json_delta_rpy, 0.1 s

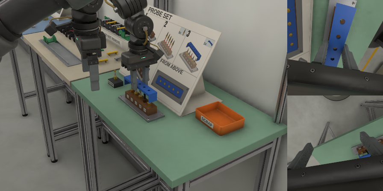R 373 -104 226, 0 0 -100, 0 100 0, 110. L 562 62 88, 0 0 -100, -97 -24 0, 31. Base. Camera 245 -934 620, 28 83 -48, 95 -32 -1

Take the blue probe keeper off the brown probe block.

{"left": {"position": {"x": -13.0, "y": -3.6, "z": 3.7}, "grip": 0.00}}
